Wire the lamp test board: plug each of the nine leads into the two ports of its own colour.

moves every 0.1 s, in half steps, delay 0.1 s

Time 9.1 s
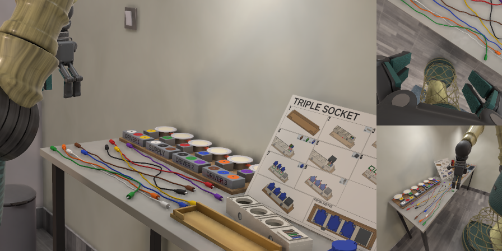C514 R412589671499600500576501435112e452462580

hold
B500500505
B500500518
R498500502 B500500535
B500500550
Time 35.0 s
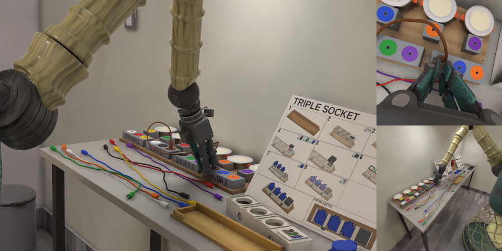C514 R518636676533591523557500418011e494482597

hold
hold
hold
R500498498
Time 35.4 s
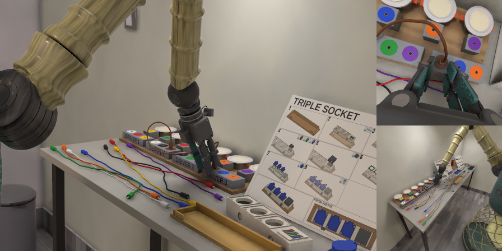C514 R518636676533591523557500418028e494482597

R498490498
R494476496
R488462493
R484444493502504504500e499474450
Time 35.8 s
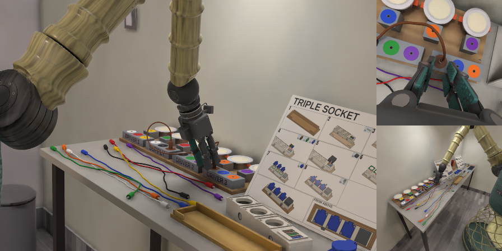C514 R518632675533591523557500418028e493480595

R482428491502508508500e512476423
R483414489503512514500e530482400
R482404491505516522500e543492384
R482398497506520526500e547504383
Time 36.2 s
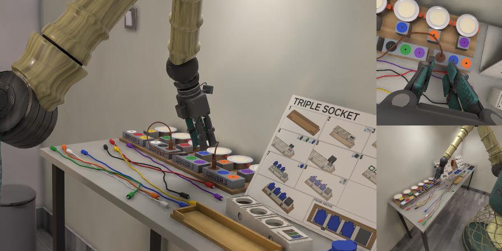C514 R514616673528593523551506414028e495475580

R482398503508522527500e542512394
R471414520508522527500e532514436
R453438549506520526500e519514487
R438462573506520526500e510516529
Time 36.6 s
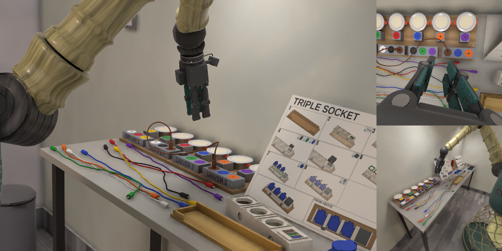C514 R508595675513596526534520408028e503476559

R433480582506522526500e507516548
R435488582508522527500e507518556
R435494582508522527500e507520558
R437500583508520527500e505522558
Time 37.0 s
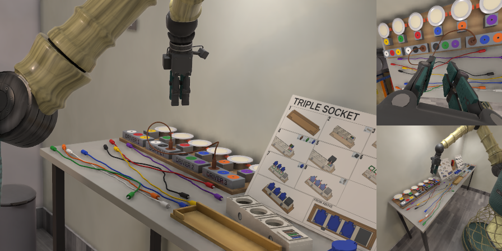C514 R494591692498596529515529406028e504479568

R437504583510520527500e503524558
R437504583510522527500e503526558
R437506583508522529500
R439508583508522529500
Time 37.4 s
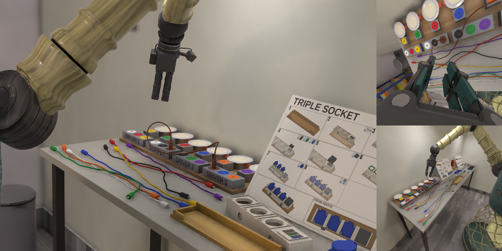C514 R481591710485592536493535407028e504483581

R439510583510522527500
R439512581510522527500
R437512581510520527500e501536558
R439516581510520527500e501540560
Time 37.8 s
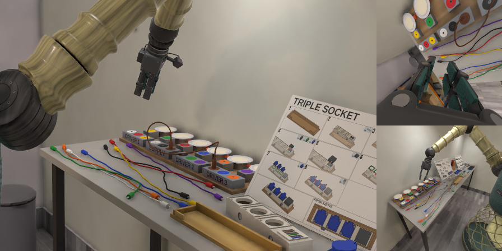C514 R468593727474586544471537412028e503488594

R441520579508522527500e497538560
R441520579508522527500e493540560
R441522579510522527500e492544562
R443530577510522527500e492548562
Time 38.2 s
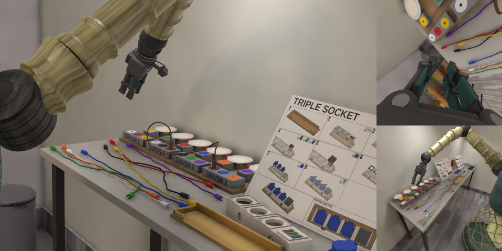C514 R455597744465577554451534420028e501496608

R446536575508522527500e492552562
R448546571508522527500
R450556565510522527500
R461570552510522527500
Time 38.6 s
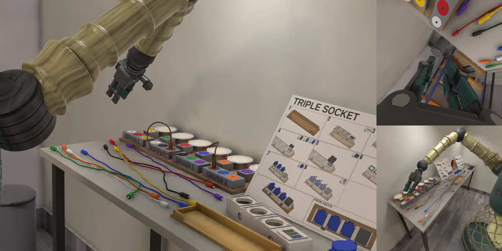C514 R443605760461566564433527431028e499507621

R474586537508522527500
R487594519508522527500
R498592508510522527500
R504582500510522527500
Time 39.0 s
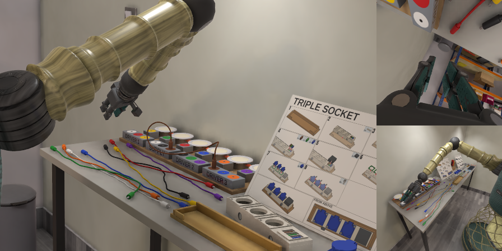C514 R438622767460555573419516444028e502525630

R504568496508522527500
R504550496509518525500
R504532498507514518500e531574488
R504518498505510512500e514542495
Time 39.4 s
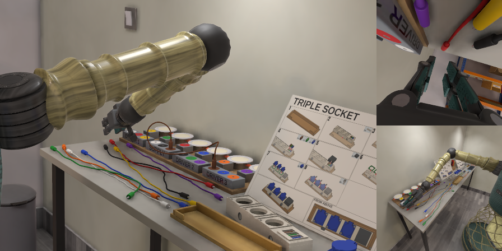C514 R440635767462543582410503457028e512548629

Re508518494
hold
R498500500
hold
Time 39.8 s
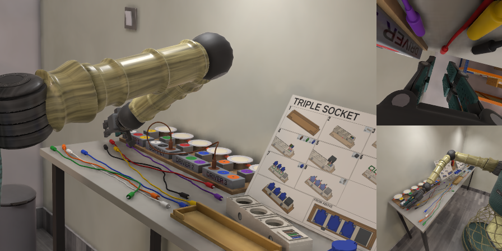C514 R440637767463540584408500460028e514554628

hold
R504508498500500500490
R508518496
R506524496
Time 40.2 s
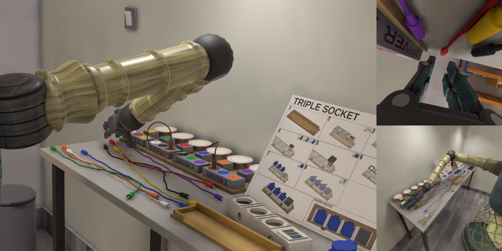C514 R440638766463540584408500460021e515555628

R502522498
R498518500
R498510500
R500504500
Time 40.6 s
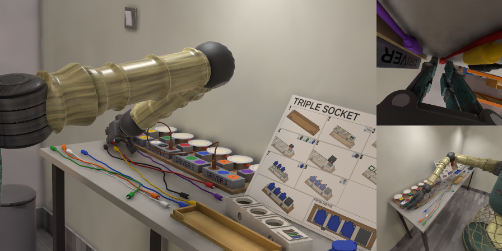C514 R441642766463540584408500460018e516559628

hold
hold
R498500500500500500482
hold
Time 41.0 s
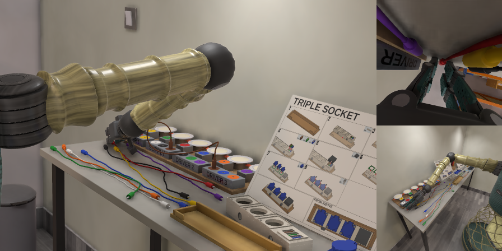C514 R441643766463540584408500460017e516560628

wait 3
R500500500
hold
hold
R500498500
R500496500498498498500
R500490502498494494500
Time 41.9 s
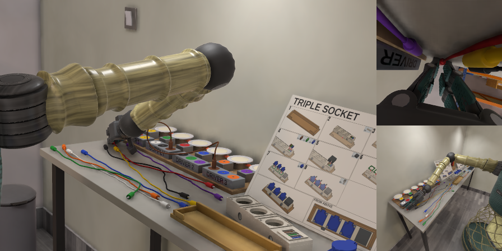C514 R441643766463540584408500460011e516560628

R498482502497490488500
R498476502493484480500
R500472504492480471500
R500470504490476469500
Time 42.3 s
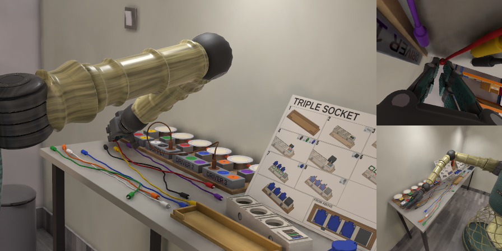C514 R441639767461546580412507453011e513552629

R502468502490476469500
R506468502490476469500
R508468502490476469500
R510470503492476469500
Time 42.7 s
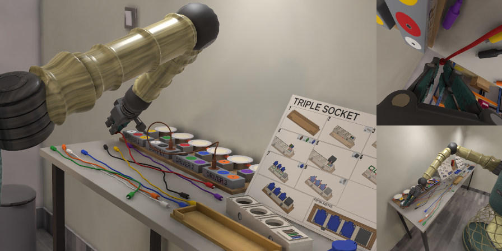C514 R442633767459560569425522437011e504534633

R510472501492478469500
R512474501492478469500
R512474499490476469500
R514476499490476471500
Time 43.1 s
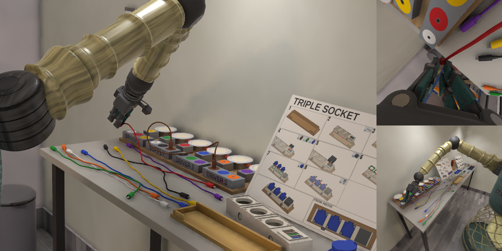C514 R444627767463572558444533424011e495522635

R516480499490476471500e467472510
R516482499492478469500e469476510
R516484499492478469500e465476510
R516486497492476469500
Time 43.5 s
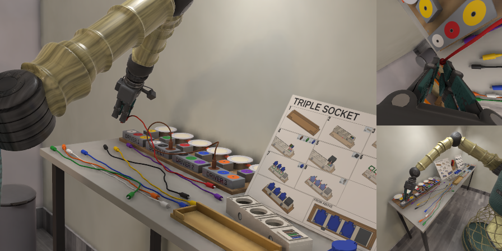C514 R447623767471583547466537413011e488516637

R518488497492476469500
R520490497492476469500
R518490495490476469500
R520494495490478469500
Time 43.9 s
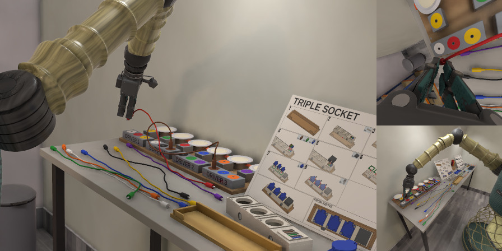C514 R451620766483591538491537407011e481512640

R518498495492478471500
R518504495492476471500
R518508495492476469500e465494516
R512514497492478469500e461496520
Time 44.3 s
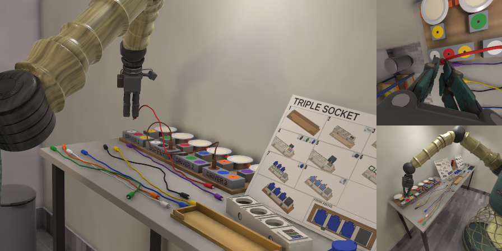C514 R456620765498595530515530406011e473509642

R506520496492478469500
R502526498492476469500
R498528498490476469500
R494528498490476469500
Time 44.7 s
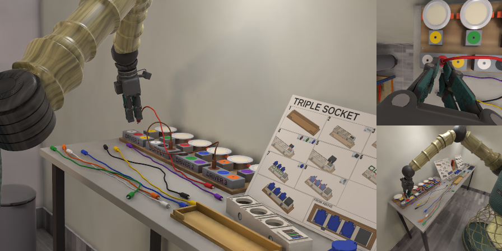C514 R458624765514596525537518409011e464508647

R494526498492478469500
R494520500495482476500
R496516500495486484500e471506512
R498510498496492492500e490506507
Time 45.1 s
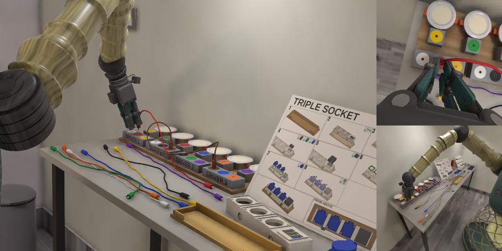C514 R457630764530592523554503416011e452509652

R500508498e498504502
Re500502500
hold
hold
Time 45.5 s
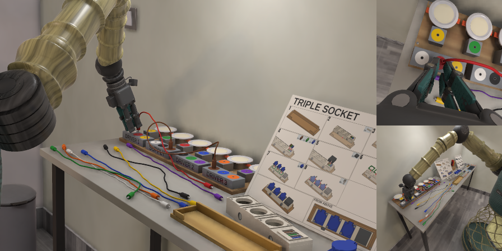C514 R457632764533592523557500418011e450510653

hold
hold
R498502500
R498508498
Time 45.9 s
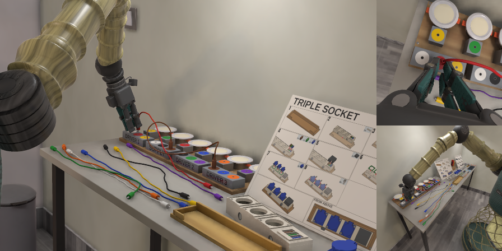C514 R457632764533592523557500418011e450510653

R500514498
R500516500
R500516500
R498518500
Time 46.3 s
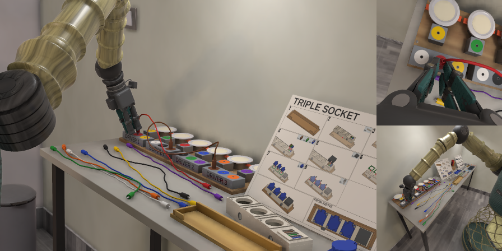C514 R457634764533592523557500418011e450511653

R498524500
R498528498
R500528498
hold
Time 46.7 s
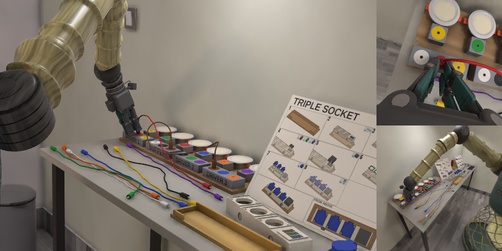C514 R457635764535591524557500418011e448512654

hold
R498508498
R498498498
R498496498
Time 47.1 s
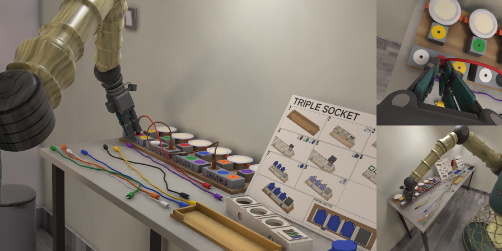C514 R457636764534591524557500418011e448512654

hold
hold
R498498498500500500500
hold
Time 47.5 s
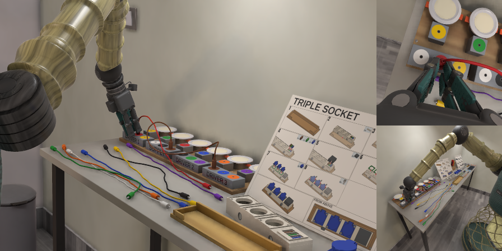C514 R457636764533591523557500418011e449512654

hold
hold
R500498500500500500500
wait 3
R500500500500500500516
hold
hold
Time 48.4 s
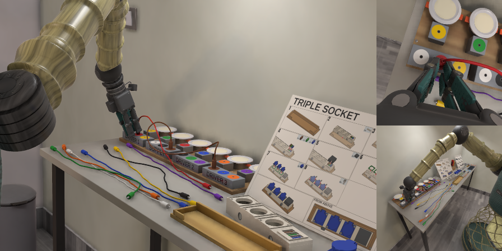C514 R457636764533591523557500418013e449512654

hold
R498496498
R496488498
R494478498
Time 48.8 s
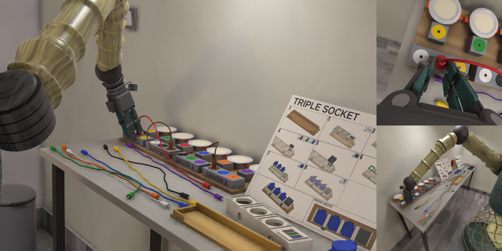C514 R457636764533591523557500418028e449512654

R490466493500502500500
R486452491498500500500
R485432489494496498500e503466478
R485416487486490495500
